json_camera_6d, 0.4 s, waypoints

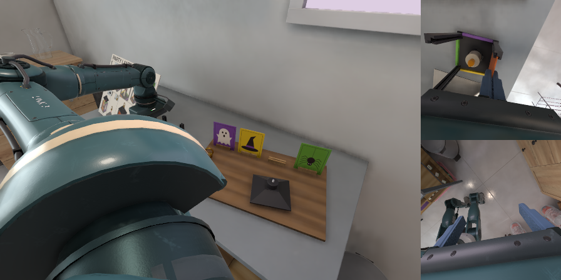R 372 327 -126, 0 80 60, 44 54 -71, 110. L -199 -20 720, -1 80 61, -61 48 -63, 1. Base. Head 64 37. Camera 1329, 0 -80 -60
{"right": {"position": [0.372, 0.327, -0.126], "rotation": [0.896, -0.265, 0.356, 0.444, 0.542, -0.714], "gripper": 0.110}, "left": {"position": [-0.199, -0.020, 0.720], "rotation": [0.793, 0.375, -0.481, -0.610, 0.476, -0.634], "gripper": 0.001}, "base": [0.000, 0.000, 0.000], "head": [1.111, 0.644]}

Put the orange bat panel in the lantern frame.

{"right": {"position": [0.372, 0.327, -0.126], "rotation": [0.896, -0.265, 0.356, 0.444, 0.541, -0.714], "gripper": 0.110}, "left": {"position": [-0.199, -0.019, 0.720], "rotation": [0.792, 0.377, -0.480, -0.610, 0.477, -0.633], "gripper": 0.016}, "base": [0.000, 0.000, 0.000], "head": [1.110, 0.644]}
